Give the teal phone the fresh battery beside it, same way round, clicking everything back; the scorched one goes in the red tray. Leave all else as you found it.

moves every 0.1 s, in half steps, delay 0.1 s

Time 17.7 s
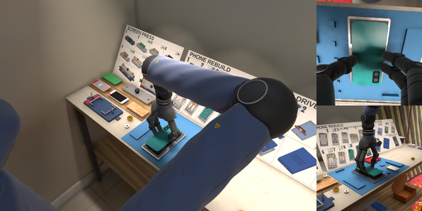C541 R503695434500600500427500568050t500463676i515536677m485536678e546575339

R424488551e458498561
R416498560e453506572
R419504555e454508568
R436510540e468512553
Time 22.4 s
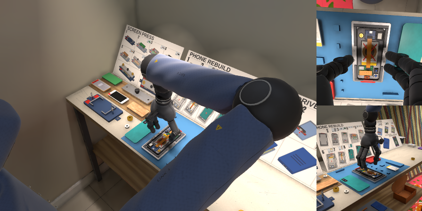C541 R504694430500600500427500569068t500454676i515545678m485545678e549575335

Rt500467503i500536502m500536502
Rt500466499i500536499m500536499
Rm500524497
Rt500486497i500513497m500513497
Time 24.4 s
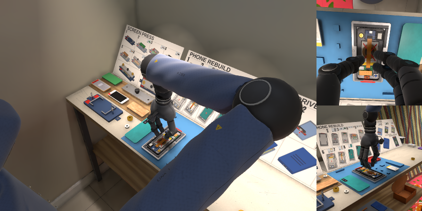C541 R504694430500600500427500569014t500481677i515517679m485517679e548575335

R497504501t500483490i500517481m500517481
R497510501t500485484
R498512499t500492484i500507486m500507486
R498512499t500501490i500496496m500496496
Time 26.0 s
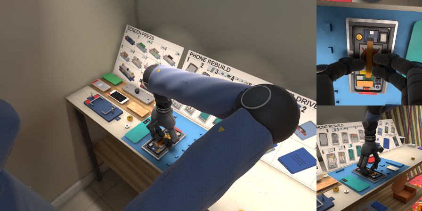C541 R504705430500600500427500569007t500483656i515513659m485513659e551581339

R498506499
R498506499
hold
Rt500498501i500502501m500502501
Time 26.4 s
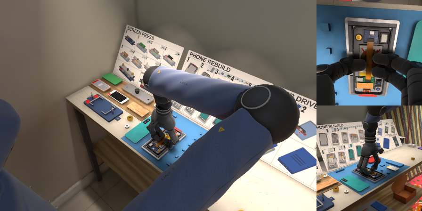C541 R504706430500600500427500569011t500482658i515516659m485516659e551582339

Rm500502501
Rt500498502m500502502
Rt500503501i500497501m500497501
Rt500504501i500496501m500496501
Rt500505500m500495500
Rt500504500i500495500m500495500
Rt500499500i500495500m500495500
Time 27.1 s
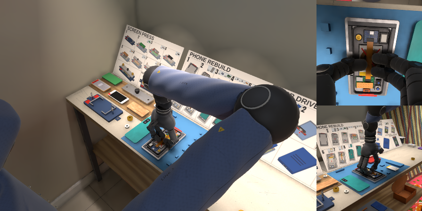C541 R504706430500600500427500569005t500485658i515513660m485513660e551582339

Ri500499500m500499500
Rt500503498i500497498m500497498
Rt500508496i500495497m500495497
R498504499t500511494i500493496m500493496
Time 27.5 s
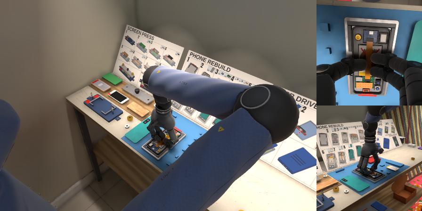C541 R504706430500600500427500568005t500484658i515512660m485512660e551582339

R498506499m500492496
R498508499i500491496m500491496
R498510499t500506497i500494498m500494498
R498514499t500504499i500496499m500496499
Rt500501500i500498500m500498500
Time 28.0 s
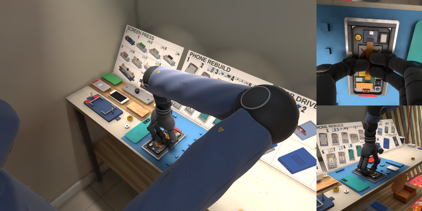C541 R504707430500600500427500569000t500488657i515510658m485510658e552582339

Ri500499500
R498506499
R498500499
R498496499
R498490499
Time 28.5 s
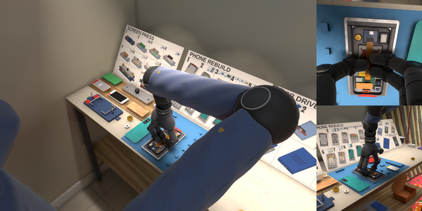C541 R504707430500600500427500569000t500488657i515510659m485510659e552582339

R498486499
R498482499
R497478501
R497472501
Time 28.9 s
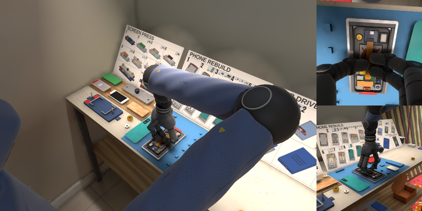C541 R504704430500600500427500569000t500488657i515510659m485510659e551581338

R497478501
Re496494500
hold
hold
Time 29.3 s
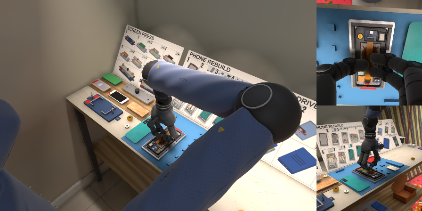C541 R504701430500600500427500569000t500488657i515510659m485510659e550579337

R509488487
R523478472i500498500
R544480454
R559490443e534498429
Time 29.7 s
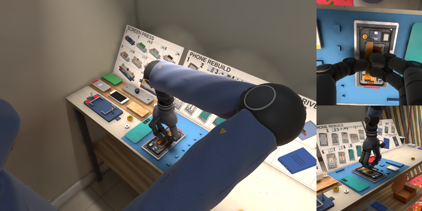C541 R507699427500600500427500569000t500488657i515510659m485510659e552578333

R564498434t500502499e533500424
R565498432e532506421
R565498432e530508420
R564498434e528508420
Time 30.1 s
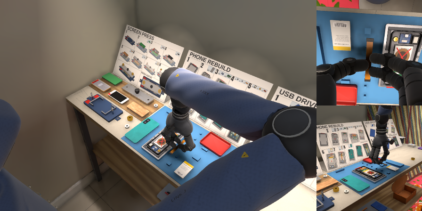C541 R521698413500600501427499568000t500488658i515510659m485510659e559578316

R564498434e527510422
R565498432e524512423
R566500435e521514423
R561508439e518518431
